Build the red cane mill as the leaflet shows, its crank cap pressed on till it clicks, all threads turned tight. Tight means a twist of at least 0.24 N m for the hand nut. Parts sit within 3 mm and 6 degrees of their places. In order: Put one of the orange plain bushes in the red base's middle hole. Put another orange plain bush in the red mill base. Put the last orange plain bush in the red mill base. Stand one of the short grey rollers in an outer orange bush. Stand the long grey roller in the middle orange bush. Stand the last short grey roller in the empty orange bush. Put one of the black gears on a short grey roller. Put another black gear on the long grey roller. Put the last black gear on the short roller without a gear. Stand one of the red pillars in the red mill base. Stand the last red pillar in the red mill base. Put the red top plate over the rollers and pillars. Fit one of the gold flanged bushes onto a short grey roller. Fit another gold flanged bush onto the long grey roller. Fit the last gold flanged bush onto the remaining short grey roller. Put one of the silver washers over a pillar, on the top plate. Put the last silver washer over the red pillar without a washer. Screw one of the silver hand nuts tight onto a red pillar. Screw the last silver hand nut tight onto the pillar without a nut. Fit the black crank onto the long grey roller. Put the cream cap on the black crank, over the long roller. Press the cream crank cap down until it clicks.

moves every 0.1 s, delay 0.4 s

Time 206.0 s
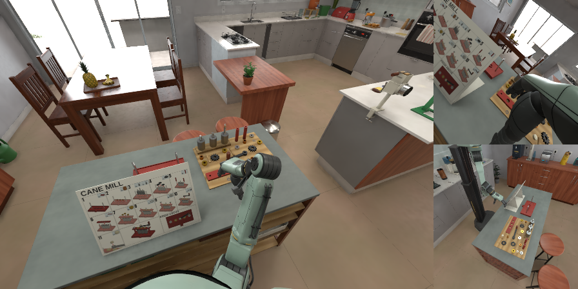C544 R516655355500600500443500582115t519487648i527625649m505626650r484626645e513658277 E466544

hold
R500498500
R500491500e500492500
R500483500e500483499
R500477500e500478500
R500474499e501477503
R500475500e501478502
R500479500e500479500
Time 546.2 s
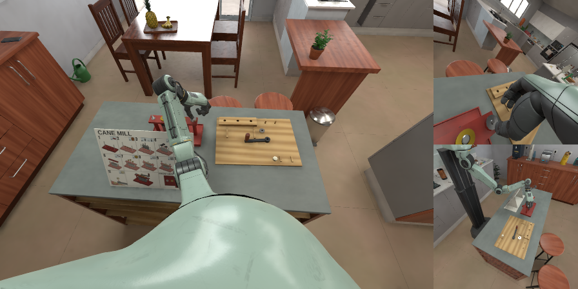C556 R481662409500600500584500555042t519525649i531586650m508587650r487548580e484634312 E511556

R549513503500493500500
R549514503500493500500
R549514503501492499500
R549515502501492499500
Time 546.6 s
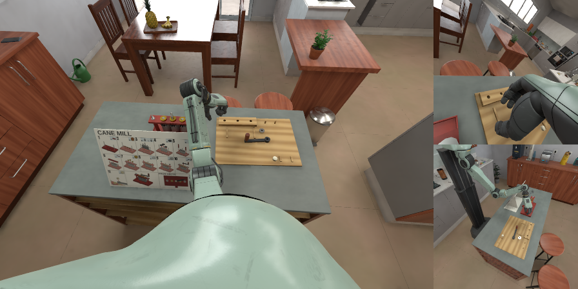C556 R504666411500600499577501564042t519525649i531586650m508587650r487548580e496639309 E511556

R549516502501493500500
R549517503501493500500
R548518503500492500500
R548518503500492500500
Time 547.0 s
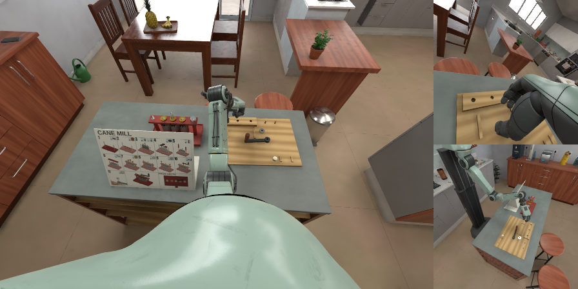C556 R523672412500600499569501572042t519525649i531586650m508587650r487548580e504642307 E511556

R548519503501493500500
R546520503501493499500
R540519502501494499500
R531518502501497500500
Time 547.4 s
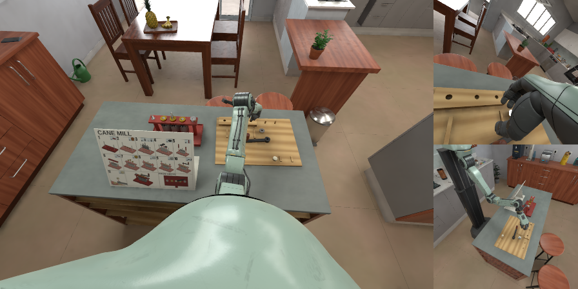C556 R545680414500600499560501580042t519525649i531586650m508587650r487548580e515642305 E511556

R518515501501499500500
R507512501
R501507500
R499502500
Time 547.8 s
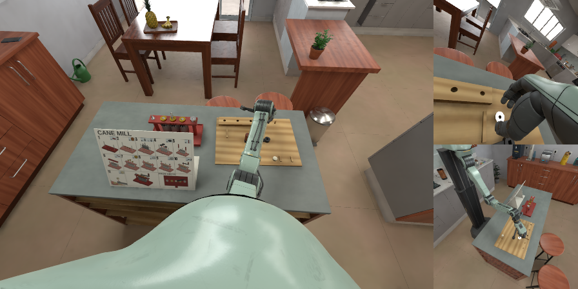C556 R565689416500600499552501586042t519525649i531586650m508587650r487548580e526639306 E511556

hold
hold
hold
R500505500
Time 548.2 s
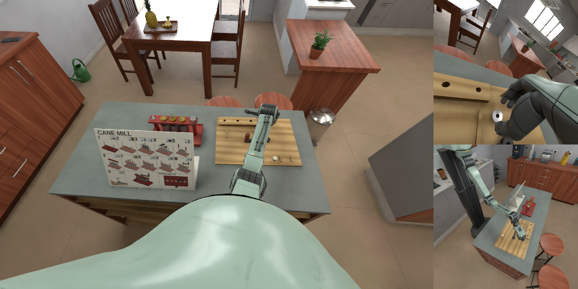C556 R567693416500600500551500586042t519525649i531586650m508587650r487548580e528639306 E511556

R500511500
R500515500
R499516501
R499514500
R500510500
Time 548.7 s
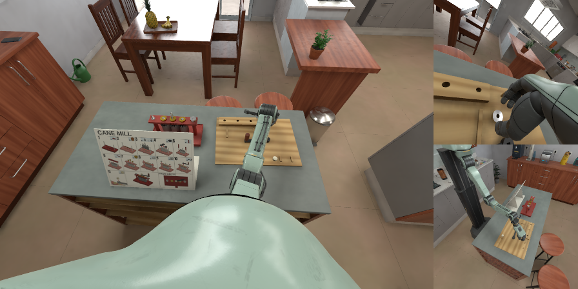C556 R567694416500600500551500586042t519525649i531586650m508587650r487548580e527639306 E511556

R500506500
hold
hold
hold
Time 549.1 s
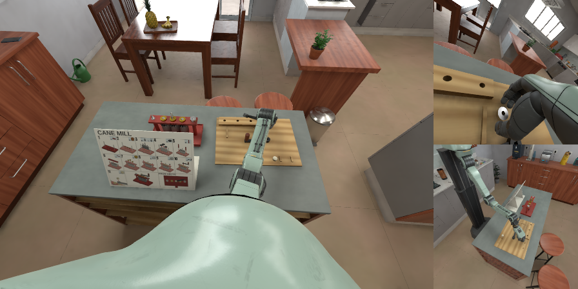C556 R567701416500600500551500586042t519525649i531586650m508587650r487548580e527639307 E511556

hold
Rt500505500i500496500m500497500
Rt500509500i500492500m500493500
Rt500512500i500490500m500490500
Rt500512500i500489500m500489500
Rt500505500i500494500m500495500
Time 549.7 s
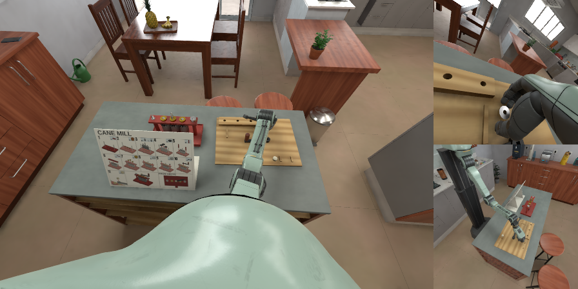C556 R567702416500600500551500586041t519526649i531585650m508586650r487548580e527639307 E511556

Rt501508497i499496498m500497498r500500499
Rt503523492i498491496m499491495r500500497
Rt504535486i497485494m499486493r500500496
Rt505538484i497482493m499483492r500500496
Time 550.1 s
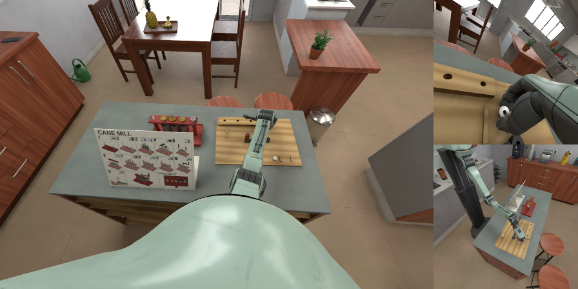C556 R567701416500600500551500586024t519533650i532576651m508577651r487548580e527639307 E511556

Ri497481493r500500497
Rr500500497
Rr500500497
Rr500501497
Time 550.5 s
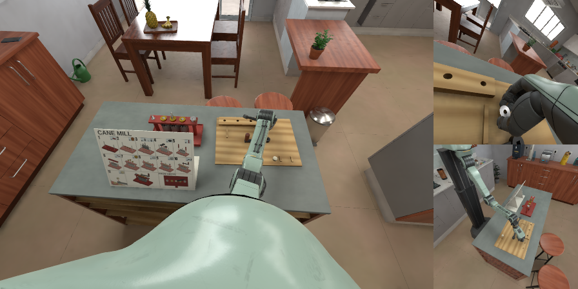C556 R567702416500600500551500586021t520537648i531576650m508577649r487548576e527639307 E511556

R500497500r500501497
R499493501500499500500
R492487504500498500500t504536484i496480493r500501497
R482482509500495500500
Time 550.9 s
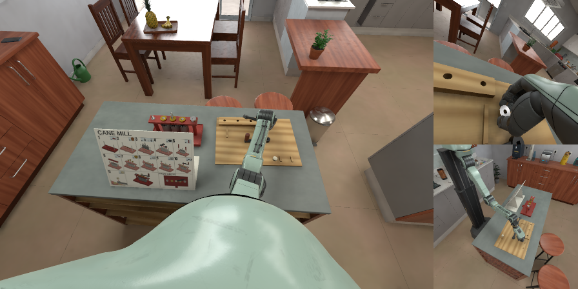C556 R567702416500600500551500586021t520537648i532576650m508577649r487549572e527639307 E511556

R473480512500491500500
R465479515500486500500t504536485r500502499
R460480515500483500500
R459481514500482500500
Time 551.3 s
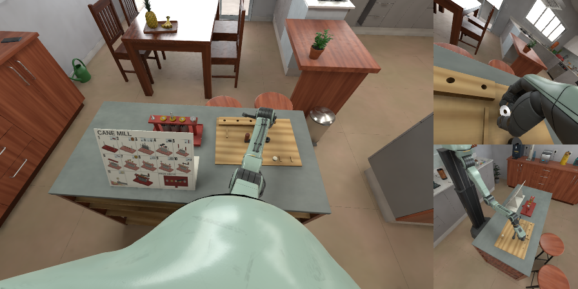C556 R564698417500600500549500587021t519537648i531576650m508577649r487550569e527639307 E511556

R458483513500482500500
R458483512500482501500
R457484510500482501500
R457485509500482500500
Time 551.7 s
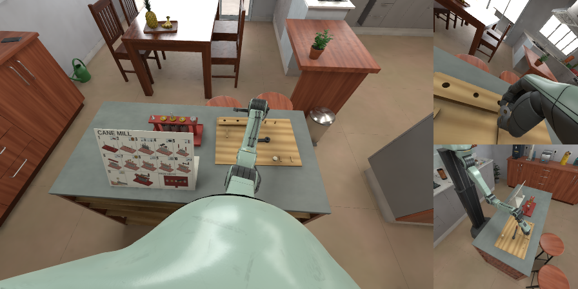C556 R546688424501600500525500597021t519537648i531576650m508577649r487552567e522637310 E511556

R457485508500482500500
R456485507500483501500
R456486505500483501500
R455486505500482501500
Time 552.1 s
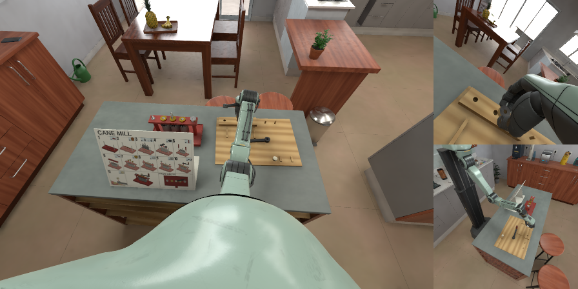C556 R529682428501600500501500600021t519537648i531576650m508577649r487552567e519635313 E511556

R455487503499482501500
R456487502500482500500
R455487500500482500500
R454487499500483501500
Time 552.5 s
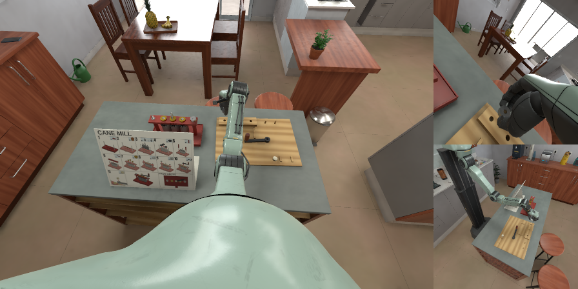C556 R509675430501600500474500597021t519537648i531576650m508577649r487552567e514632317 E511556

R455487498500483501500
R455488496499482501500
R455488495500482501500
R456489494500482500500
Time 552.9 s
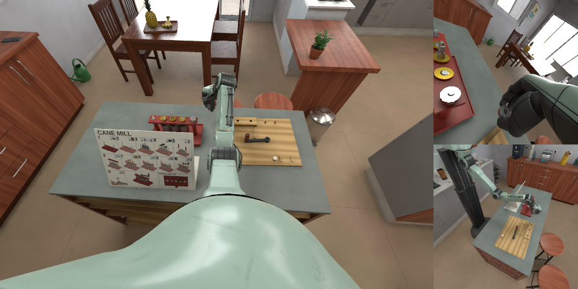C556 R486669431501600500445500584021t519537648i531576650m508577649r487552567e506626323 E511556

R455490493500482500500
R455489492500483501500
R455491490500483501500
R456491488500482500500
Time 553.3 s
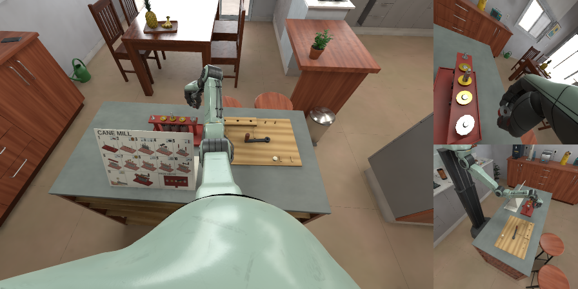C556 R466664428501600500424501565021t519537648i531576650m508577649r487552567e499620327 E511556

R456492487500482500500
R456493486499483501500
R456494483499483501500
R457496482500484500500
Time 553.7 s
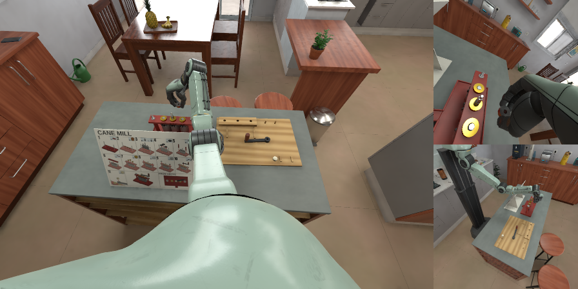C556 R448660424501600500411500545021t519537648i531576650m508577649r487552567e493615330 E511556

R461500483500488500500
R468504484500493501500
R479507488
R491510494
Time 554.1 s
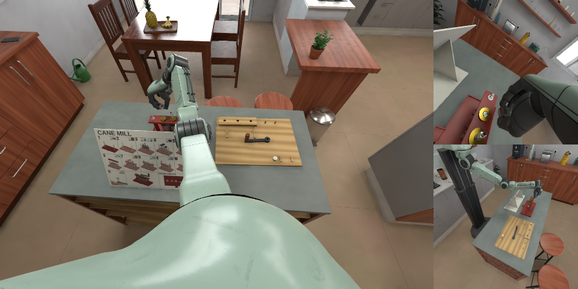C556 R426658416501600500401501517021t519537648i531576650m508577649r487552567e481605333 E511556

R498508499500500500500
R501505500t503536485m499482492
R501502500
hold
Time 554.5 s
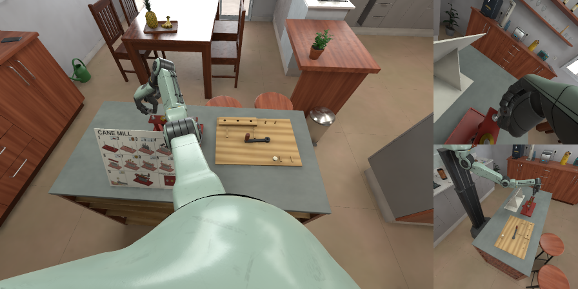C556 R416661411500600500401500511021t519537648i531576650m508577649r487552567e476606332 E511556

R500500500
hold
hold
R501500500499500501500
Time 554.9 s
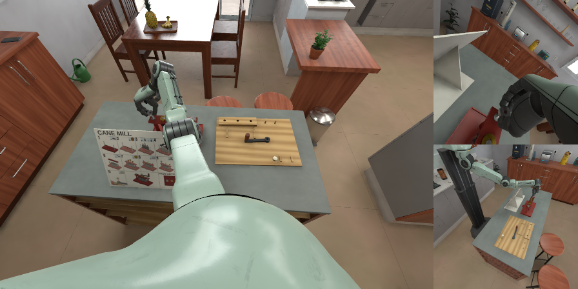C556 R416662411500600500401500510021t518537648i531576650m507577649r487552567e476606331 E511556

R502501500498500502500
R502503500499500502500
R501503500
R500503500
R500503500
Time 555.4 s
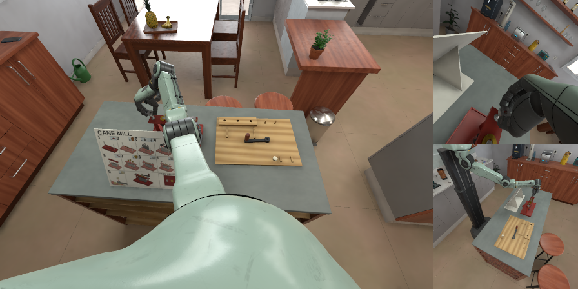C556 R417663411499600499401499510021t518537648i531576650m507577649r487552567e476605332 E511556

R500504500
R500504500
R500502500
hold
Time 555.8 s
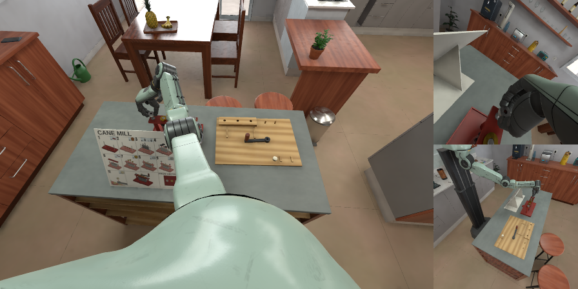C556 R417664411498600499401498510021t518537648i531576650m507577649r487552567e477605332 E511556

hold
R499501500500500499500
R498503501501500499500
R498503501501500499500
